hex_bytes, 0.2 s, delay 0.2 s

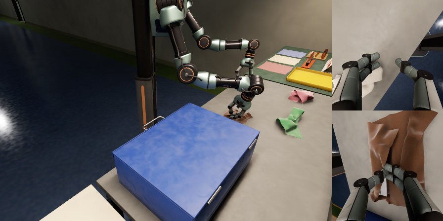R 371 598 898, -18 93 32, 71 35 -61, 0, tips 0 -6 146, 12 0 147, -12 1 147. L 532 541 1260, -17 96 -23, -98 -14 17, 34, tips 0 26 145, 12 -25 147, -12 -25 147. Base. Camera 1458, 0 54 84, 100 0 0

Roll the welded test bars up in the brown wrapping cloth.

7F98648277248077F7E3580079781980087A80E80086C8147FC8057FD800800800BAC800800800800800800800800800800800800
